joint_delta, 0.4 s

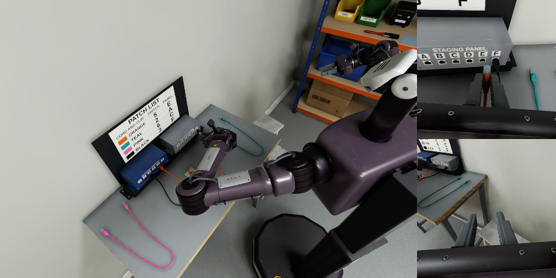R joints 52 69 -36 75 -69 41 -142, 583 -344 233, 41 82 -39, 89 -45 -1, 30. L joints 63 80 -85 123 -21 -58 -65, 548 347 98, 79 29 -54, 34 -94 0, 13. Torso joints 730. Base. Camera -181 560 965, 61 -20 -76, -37 -93 -6

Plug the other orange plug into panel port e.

R500500500500500501500500 L482473473461575495456487 B500500500
